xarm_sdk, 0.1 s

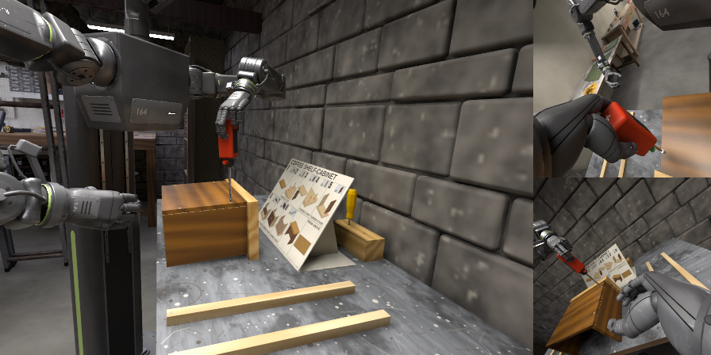R 282 -280 248, -47 85 -22, 88 45 -13, 30, tips 12 18 104, 18 61 105, 3 61 106, -10 62 102, -23 63 92. L 335 34 367, 0 4 -100, 9 99 4, 36, tips 13 -16 104, 20 -67 105, 5 -64 105, -9 -36 47, -18 -35 42. Base. Camera 740 -671 406, -37 91 -19, 92 39 5
right.set_servo_cartesian([282.2, -279.7, 248.4, -149.6, -75.2, 87.6])
right.set_gripper_position(313)
right.move_thumb(12.4, 18.3, 104.5)
right.move_index(17.8, 60.5, 105.3)
right.move_middle(3.2, 60.6, 105.6)
right.move_ring(-10.5, 61.6, 102.1)
right.move_little(-23.0, 63.2, 91.7)
left.set_servo_cartesian([335.1, 34.1, 367.0, 177.7, 0.0, 174.7])
left.set_gripper_position(385)
left.move_thumb(13.0, -16.3, 104.2)
left.move_index(19.9, -66.6, 104.8)
left.move_middle(5.5, -64.2, 105.1)
left.move_ring(-8.9, -36.0, 46.9)
left.move_little(-18.2, -34.7, 42.5)
base.move(0.0, 0.0, 0.0)

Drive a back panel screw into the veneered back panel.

right.set_servo_cartesian([282.7, -279.4, 248.3, -149.4, -75.1, 87.5])
right.move_thumb(12.5, 18.2, 104.5)
right.move_index(17.4, 61.2, 105.6)
right.move_middle(3.4, 61.3, 105.7)
right.move_ring(-10.5, 61.5, 102.2)
left.set_servo_cartesian([335.2, 34.9, 363.3, 177.5, -0.2, 174.5])
left.set_gripper_position(227)
left.move_thumb(15.2, -49.2, 92.2)
left.move_index(18.5, -50.4, 101.5)
left.move_middle(4.4, -47.4, 99.8)
left.move_ring(-9.0, -36.2, 46.7)
left.move_little(-17.8, -34.7, 42.6)
